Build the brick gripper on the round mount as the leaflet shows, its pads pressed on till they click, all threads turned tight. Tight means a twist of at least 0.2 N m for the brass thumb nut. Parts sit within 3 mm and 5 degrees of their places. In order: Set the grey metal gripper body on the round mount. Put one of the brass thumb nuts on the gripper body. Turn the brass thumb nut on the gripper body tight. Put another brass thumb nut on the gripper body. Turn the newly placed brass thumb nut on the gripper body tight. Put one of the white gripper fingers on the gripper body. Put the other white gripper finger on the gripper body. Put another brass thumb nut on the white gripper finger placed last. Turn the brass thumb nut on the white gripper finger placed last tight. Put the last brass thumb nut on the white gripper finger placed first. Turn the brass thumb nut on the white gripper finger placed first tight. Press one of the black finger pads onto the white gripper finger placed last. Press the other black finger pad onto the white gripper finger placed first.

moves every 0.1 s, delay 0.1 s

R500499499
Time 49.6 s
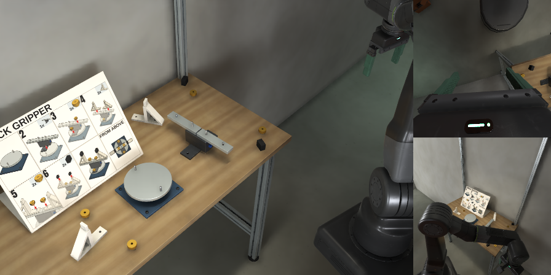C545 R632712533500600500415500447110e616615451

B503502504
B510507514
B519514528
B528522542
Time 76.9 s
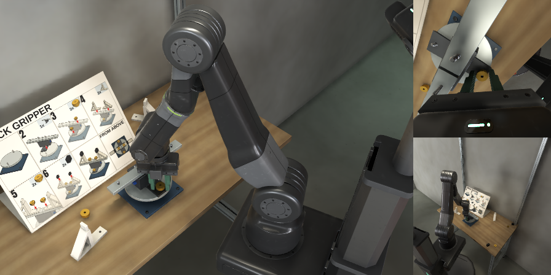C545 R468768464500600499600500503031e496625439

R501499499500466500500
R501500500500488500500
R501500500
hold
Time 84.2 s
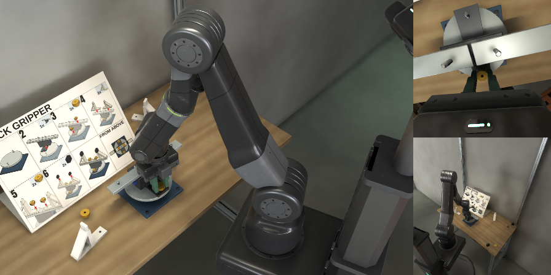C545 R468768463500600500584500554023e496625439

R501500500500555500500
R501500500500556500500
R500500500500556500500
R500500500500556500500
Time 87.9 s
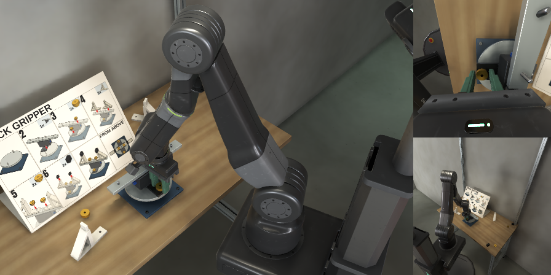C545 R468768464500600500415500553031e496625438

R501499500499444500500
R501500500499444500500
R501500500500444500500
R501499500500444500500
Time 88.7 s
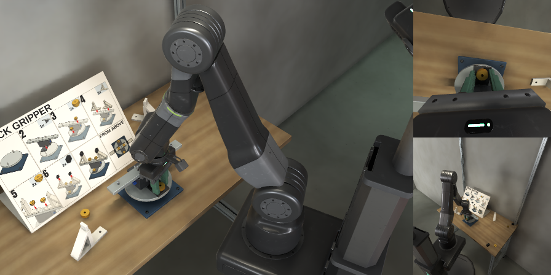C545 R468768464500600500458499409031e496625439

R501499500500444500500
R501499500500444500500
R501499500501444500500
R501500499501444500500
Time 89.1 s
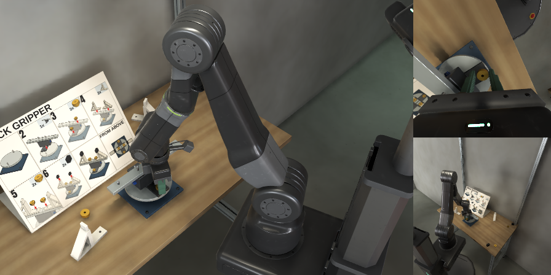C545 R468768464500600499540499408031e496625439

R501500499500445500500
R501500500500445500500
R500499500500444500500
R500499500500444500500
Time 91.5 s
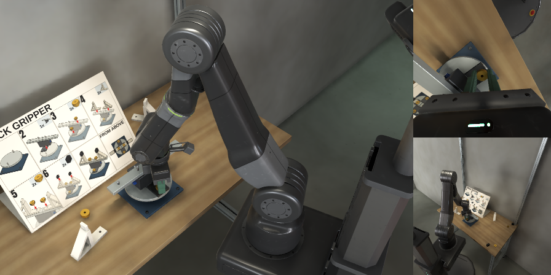C545 R469768463500600500514500401023e496625438

R500499500500556500500
R499499501500556500500
R500499501500556500500
R500499501500556501500
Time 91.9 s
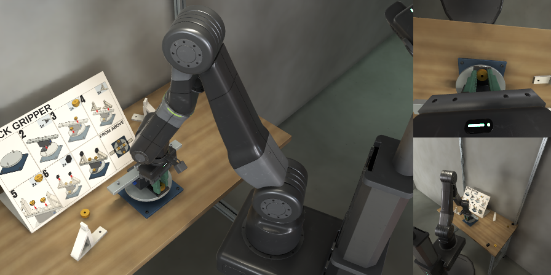C545 R469768463501600500435500424023e496625438

R500499501500556501500
R500499501500556500500
R500499501500556500500
R500499501500556500500
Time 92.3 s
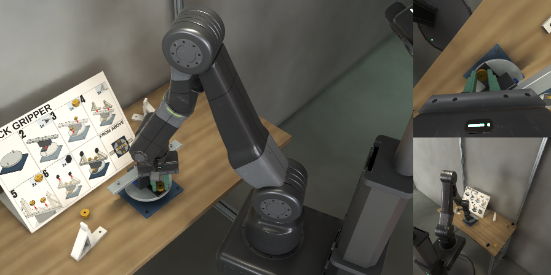C545 R468768463500600500400500498023e496625438

R501499501500556500500
R501499501500556500500
R501499501500556500500
R501499501500556500500
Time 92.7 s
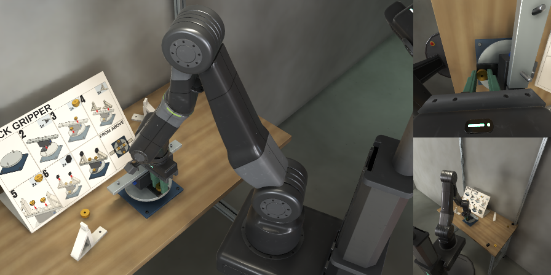C545 R468768463500600499432500574023e496625439

R501499501500556500500
R501499501500552500510
R502499501500532500508
R502499501500512500500
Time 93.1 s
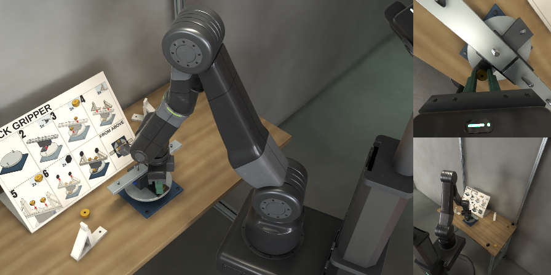C545 R468768463500600500503500600023e496625439

hold
R501499500
hold
hold
hold
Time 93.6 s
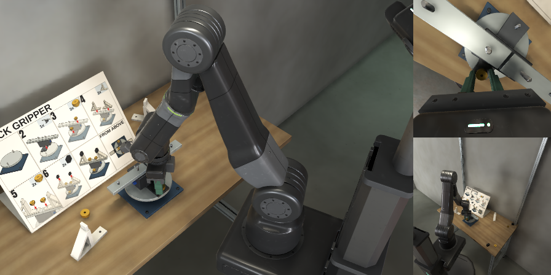C545 R468768464500600500508500600031e496625439

R501500500500476500500
R501500500500452500500
R500499500500444500500
R500499500500443500500
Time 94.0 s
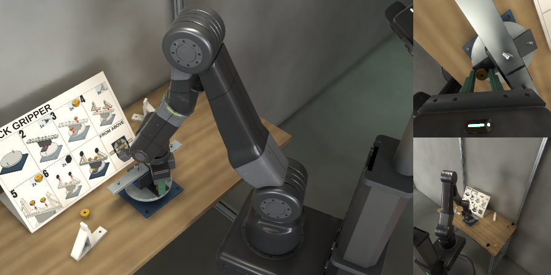C545 R469768464500600500473500596031e496625439

R501500500500443500500
R501500500500444500500
R501499500500444500500
R501499499500443501500
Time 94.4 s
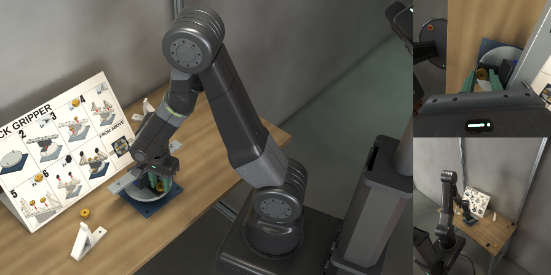C545 R468768464501600500406501533031e496625439

R501500499500443501500
R501500500500443500500
R501500500500443500500
R500499500500444500500
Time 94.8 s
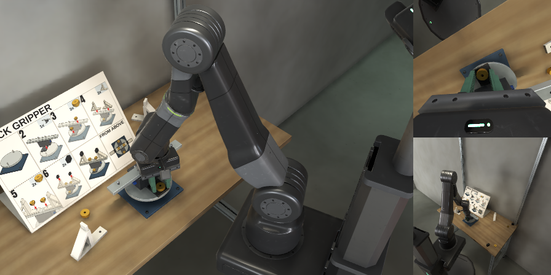C545 R469768464500600500413500450031e496625439

R500499500500444500500
R501499500500443500500
R501500500500443500500
R501500500501443500500
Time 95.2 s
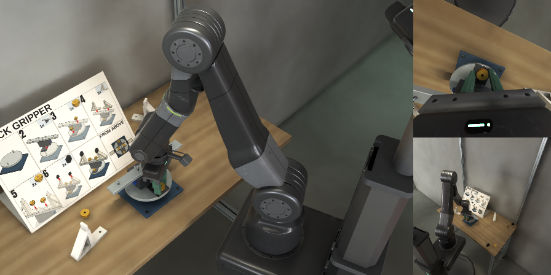C545 R468768464500600499481499402031e496625439

R500500500501443500500
R501499499500444500500
R501499500500444500500
R501499500500443500500
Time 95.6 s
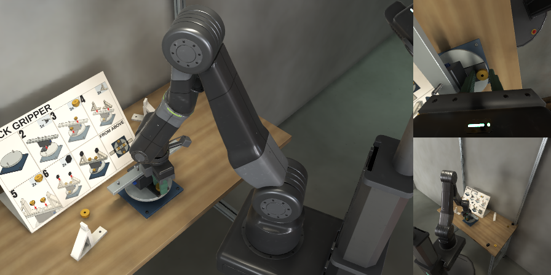C545 R468768463500600500562500421031e496625438

R501500500500443500500
R500500500500447500469
R501500500500467500500
hold
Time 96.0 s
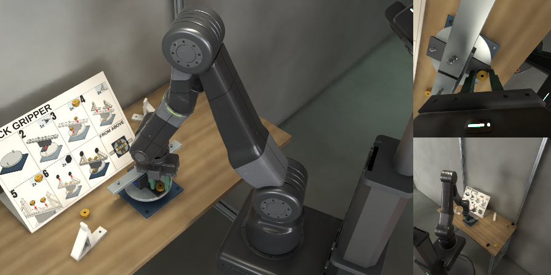C545 R468768464501600500599499489028e496625439

hold
hold
hold
R500499500500523501500
R500499500500545501500
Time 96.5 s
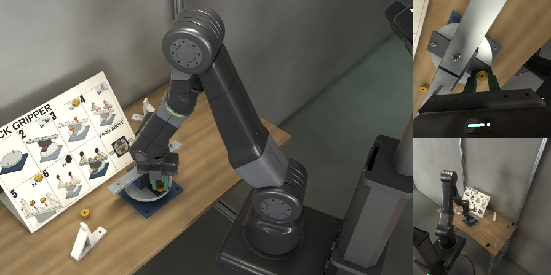C545 R469768464501600500599499488023e496625439

R500499500500553500500
R500499500500554500500
R500499500500555500500
R500499500500555500500
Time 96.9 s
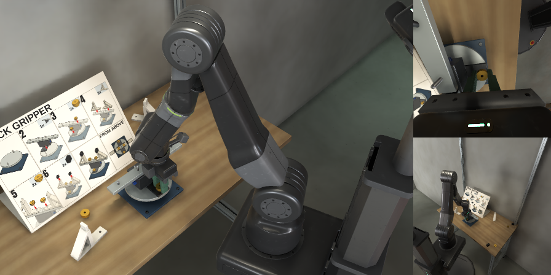C545 R469768463501600500560499420023e496625439

R500499500500554500500
R500499500500554500500
R500499500500554500500
R500499501500554500500
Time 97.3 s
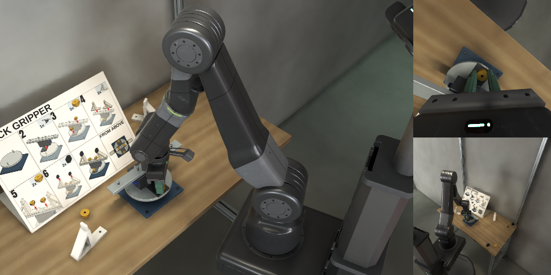C545 R469768463500600500483500401023e496625439

R500499501500554500500
R500499501500554500500
R500499501500555500500
R500499501500555500500
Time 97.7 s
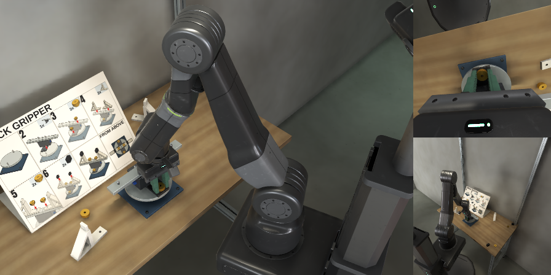C545 R469768463500600499416500445023e496625439

R500499501500554500500
R500499501500554500500
R500499501500554500500
R501499501500551500500
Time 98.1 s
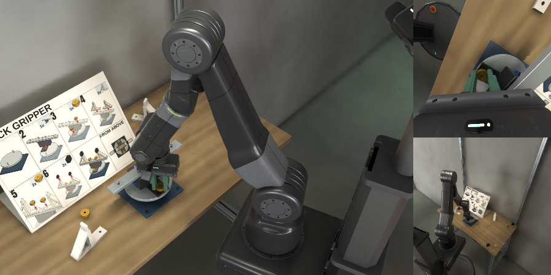C545 R468768463500600500403500524023e496625439

R501499501500532500500
R501499501500512500500
hold
hold
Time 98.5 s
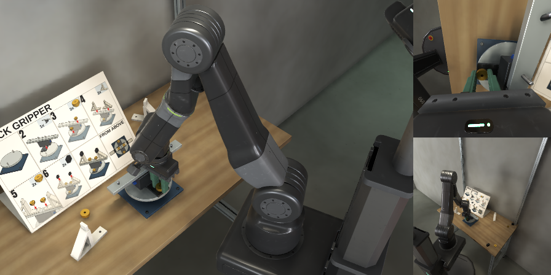C545 R468768463500600500418500558024e496625439

R501499501500501500511
hold
hold
hold
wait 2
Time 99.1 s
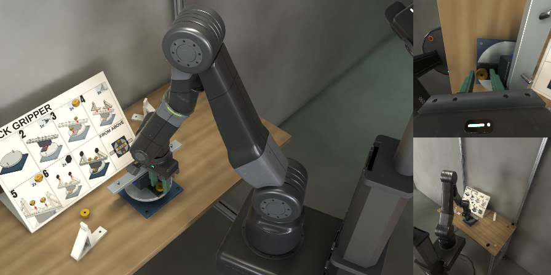C545 R469768464500600500419500559035e496625439

R500497499
R500492499
R501484500
R501474500
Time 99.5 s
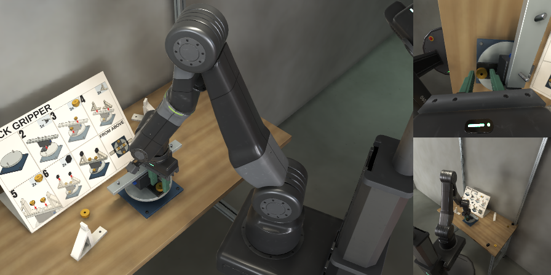C545 R468766463500600500419500559035e497624438

R499465500500498500500
R495459501500495500500
R486462503500488500513
R473470505500478500500
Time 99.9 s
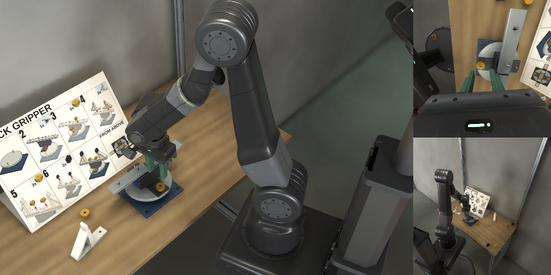C545 R467750464500600500416500554035e511618434

R460481504500467499500
R449491502500457499500
R444498497500452500500
R444502491500450501500
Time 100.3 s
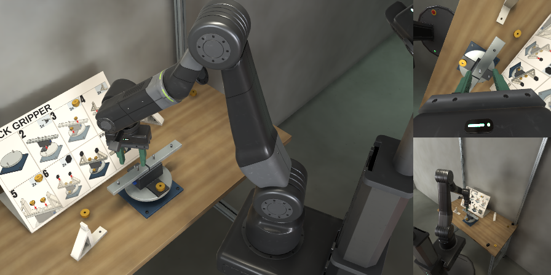C545 R451743465501600500401501512048e507619434

R446509484500450501500
R449517478500450500500
R454526475500454500500
R463534475500462501500
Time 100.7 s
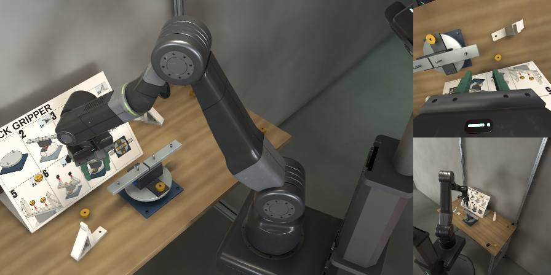C545 R424749458501600500425501434048e490627433

R475539480499472501500
R486540487499484501500
R494538494500493501500
R500533498
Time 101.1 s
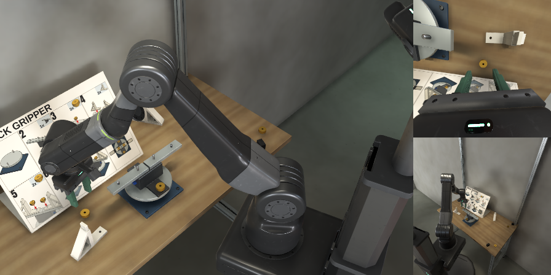C545 R414766450501600500453500412048e475638430

R502525500
R502517501
R501509500
hold
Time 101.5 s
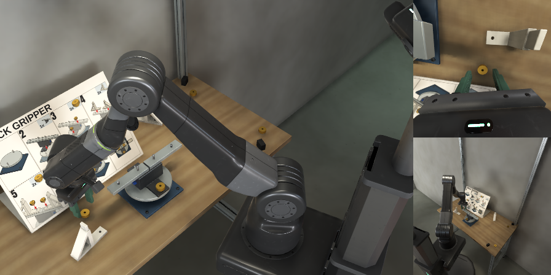C545 R414776450501600500454500411048e468645430

hold
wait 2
R501502500
R501506500
R501510500
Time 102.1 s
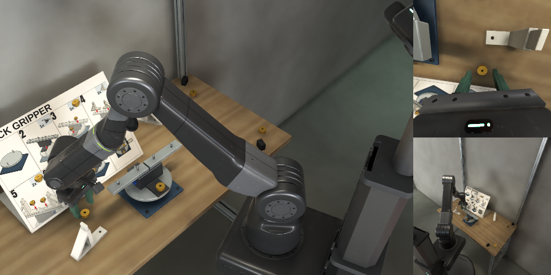C545 R414777450500600500454500411048e467645430

R501512500
R501511500
R501507500
R501503500
